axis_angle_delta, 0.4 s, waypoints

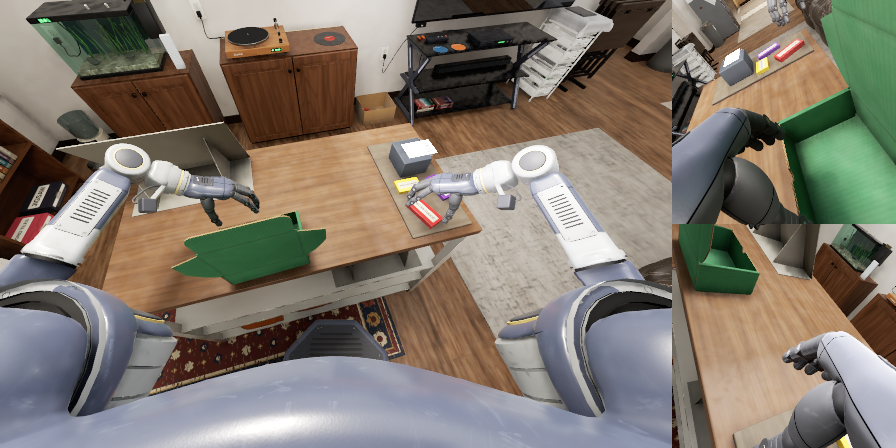R 426 -255 970, -10 19 -98, 48 87 12, 91, tips 15 -5 124, 21 101 126, 4 102 125, -13 102 122, -28 98 106. L 407 270 973, -12 -19 -97, -35 93 -14, 91, tips 15 5 124, 21 -99 125, 4 -102 125, -12 -102 122, -28 -102 104. Base. Head 0 60. Camera 74 0 1484, 51 0 -86, 0 -100 0

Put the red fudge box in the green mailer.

right position: 1.5 -0.7 -0.8; rotation: -0.02 0.06 -1.00 27.7; gripper: 7.0; thumb: 0.0 1.0 0.0; index: 0.0 -1.3 0.0; middle: 0.0 -1.3 0.1; ring: 0.0 -1.3 0.0; little: 0.0 -0.7 0.3
left position: 0.0 0.0 0.0; rotation: 0.69 -0.72 -0.06 0.1; gripper: 4.9; thumb: 0.0 -2.4 0.0; index: 0.0 2.1 0.0; middle: 0.0 2.1 0.0; ring: 0.0 2.0 0.0; little: 0.0 1.6 0.5
base: 0.0 0.0 0.0
head: 0.2 -0.1
